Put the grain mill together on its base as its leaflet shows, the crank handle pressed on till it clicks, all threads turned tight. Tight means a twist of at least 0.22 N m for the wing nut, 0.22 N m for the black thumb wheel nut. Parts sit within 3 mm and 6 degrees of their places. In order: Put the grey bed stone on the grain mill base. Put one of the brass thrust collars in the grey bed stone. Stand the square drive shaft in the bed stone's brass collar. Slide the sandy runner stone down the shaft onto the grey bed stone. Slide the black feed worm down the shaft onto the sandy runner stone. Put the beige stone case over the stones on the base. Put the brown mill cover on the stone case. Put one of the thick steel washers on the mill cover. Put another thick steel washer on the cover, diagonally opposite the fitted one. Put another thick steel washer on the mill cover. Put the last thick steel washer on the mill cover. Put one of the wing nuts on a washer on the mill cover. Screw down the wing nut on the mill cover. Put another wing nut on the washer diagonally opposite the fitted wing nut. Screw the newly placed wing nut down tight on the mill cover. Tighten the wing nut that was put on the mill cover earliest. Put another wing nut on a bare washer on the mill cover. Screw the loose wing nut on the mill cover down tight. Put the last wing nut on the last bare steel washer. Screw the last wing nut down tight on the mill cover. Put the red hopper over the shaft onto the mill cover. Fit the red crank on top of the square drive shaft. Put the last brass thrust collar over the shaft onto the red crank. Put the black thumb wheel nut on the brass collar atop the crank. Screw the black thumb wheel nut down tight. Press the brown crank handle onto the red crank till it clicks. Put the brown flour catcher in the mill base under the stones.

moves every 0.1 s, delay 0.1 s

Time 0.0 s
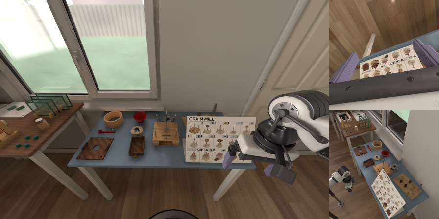C537 R563587291499600500402499518110e582549204

hold
B503498500
B509494500
B519488500
B529481500
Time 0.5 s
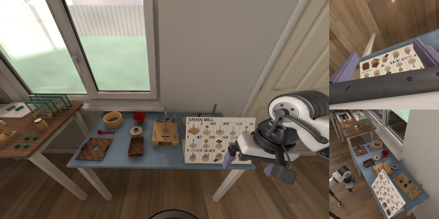C537 R563587291500600500402500518110e582549205

B538475500
B545470500
B550467499
B554464499
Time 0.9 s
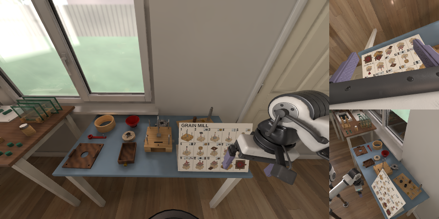C537 R563587291499600500402500518110e582549204

B556463500
B557462500
B556463500
B554465500
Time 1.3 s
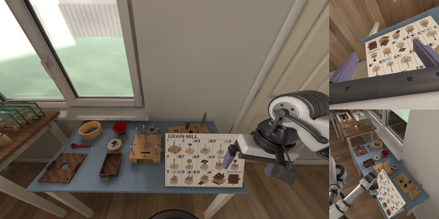C537 R563587291499600500402499518110e582549204

B549468500
B543472499
B536477499
B528482500
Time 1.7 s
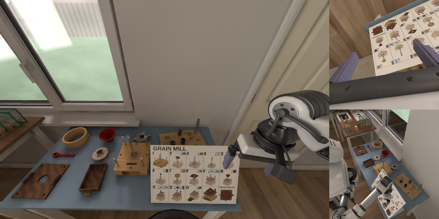C537 R563587291499600500402499518110e581549204

B518488500
B508494500
hold
hold
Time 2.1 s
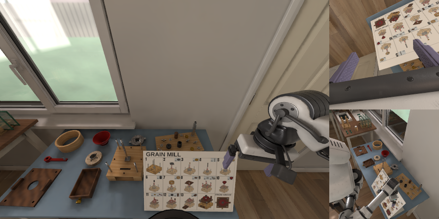C537 R563587291499600500402499518110e582549204

hold
hold
hold
hold
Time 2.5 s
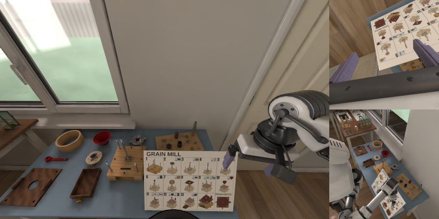C537 R563587291499600500402499518110e582549204

R496502505500505498460
R492504511499511496460
R489506515498515495460
R488507516498517494500e503483525
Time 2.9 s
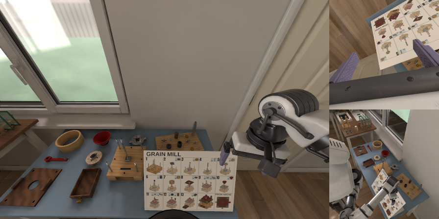C537 R560589294504600498405505531095e582543209

R487507516498517494460e510495532
R487507516498517494460e513502537
R487508517497518494466e510498539
R486508517496518494500e508497541
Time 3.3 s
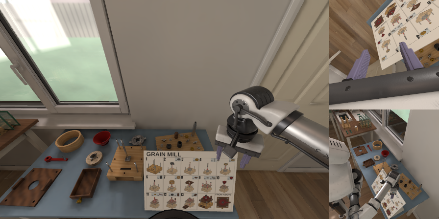C537 R555592301512599492417515554046e586541223

R486507517496518495500e506498541
R486507516496518495500e506503542
R486507515496518496500e501498540
R485507515495518496500e497492538
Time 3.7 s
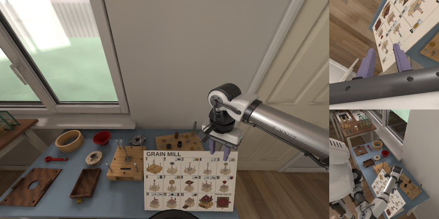C537 R549595308516597482435524572036e587541241

R485507515495518496500e498499539
R485507516495517496500e498504539
R485507516494517497500
R485507515494517497500
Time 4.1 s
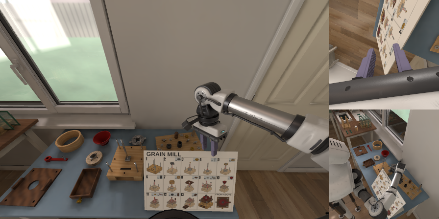C537 R543598314515594470457534584036e585540257

R484507515494518498500
R484507516494518498500
R484507516494518499500
R484507515494517499500
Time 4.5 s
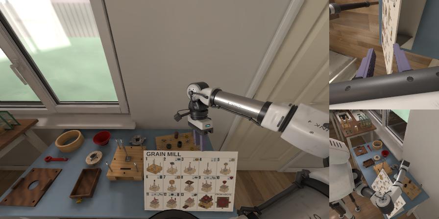C537 R536601321509590458482543588036e581538270

R484507514494517499500
R485508512494515500500
R491512504496509500500
R497517494499503500500
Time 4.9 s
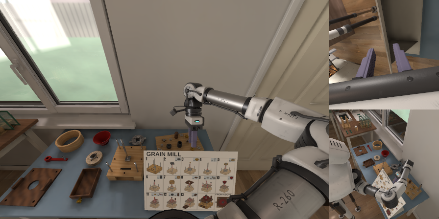C537 R530604325500586450500550586036e579541279

R500520489
R500520488
R500518490
R500515492
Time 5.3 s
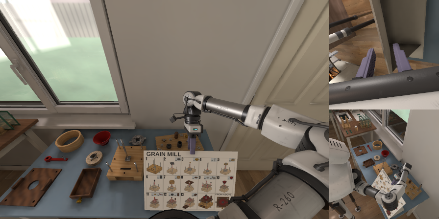C537 R530613320500587450500550587036e581544277

R500509495
hold
hold
R500500500500500500464
hold
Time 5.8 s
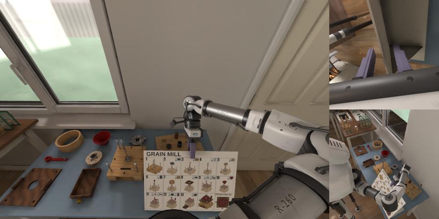C537 R531615319500587450500550587036e582545276

hold
hold
hold
hold
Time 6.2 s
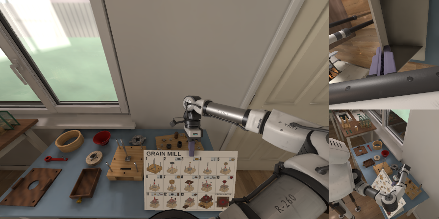C537 R531615319500587450501550587003e582545276

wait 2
R506498500
R512496500e501496493
R514498500
R512501499
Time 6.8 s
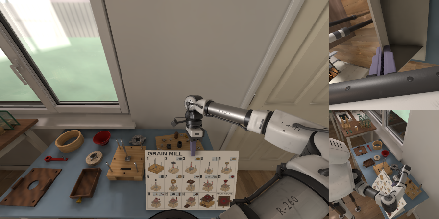C537 R534614319500587450500550587003e582544274

R508501500
hold
hold
hold
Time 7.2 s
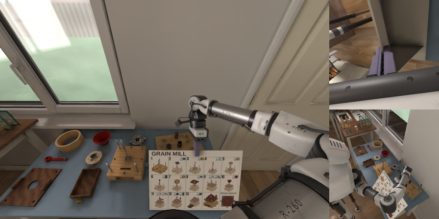C537 R536615319500587450501550587003e583544273

R500501499500500501527
R500500500
R500495503
R500488507
R500481510
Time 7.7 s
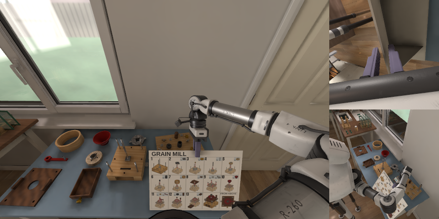C537 R536613320500587450500550587030e583544273

R500477513
R500480511
R499487508
R500493504
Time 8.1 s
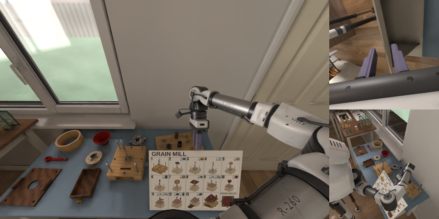C537 R536605324499587450500550587030e580541276

hold
hold
hold
R500491500
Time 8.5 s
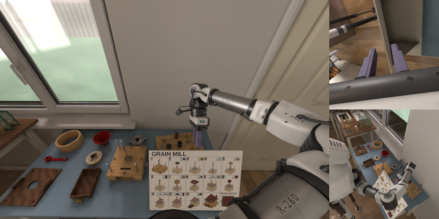C537 R536604325499587450500550587030e580541276

R498480501500500500504
R488474507502499500500
R476476514503498500500e486485513
R464491520505497500500
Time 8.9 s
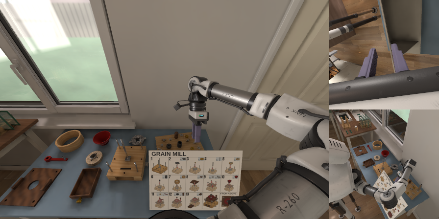C537 R531595328500588452499548588034e577536278

R458508524506496500500e487509533
R455517526507496500500e489522538
R455519527507497501500
R454519526507496501500
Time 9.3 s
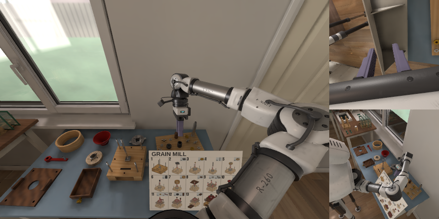C537 R513600338502592461494539592034e571542293

R454518525507496501500
R454518526508496501500
R455519526508497501500
R454519526507496501500
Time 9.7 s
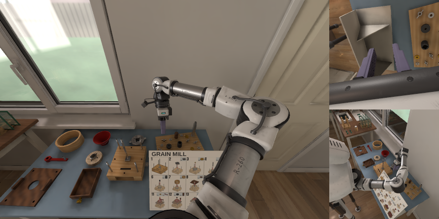C537 R494608349503595470488530595034e560546307

R454518526507496501500
R454519526507496501500
R455519526508496501500
R455518526508496501500
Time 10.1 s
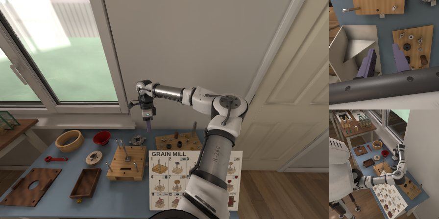C537 R474615360504598480482520596034e545550318

R454518526507497502500
R454519526507497502500
R455519526507496502500
R456522525507496502500
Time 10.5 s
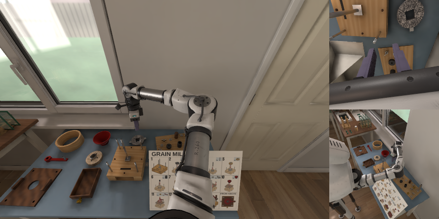C537 R455623370502599489477511597034e529556327

R459527524507496502500
R464535521507497501500
R471542518505498501500
R481548512504498501500
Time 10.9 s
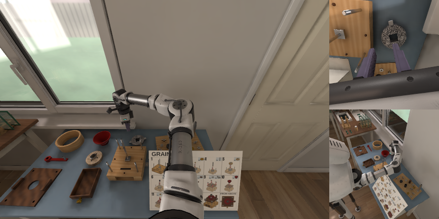C537 R439636379501600497472503596034e514565331

R490552507
R496553503
R499550502
R500539500
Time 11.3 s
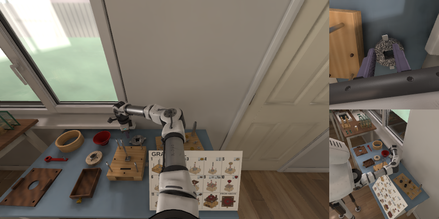C537 R436658381500600499471501596034e509577332

R501526500
R500512500
hold
hold
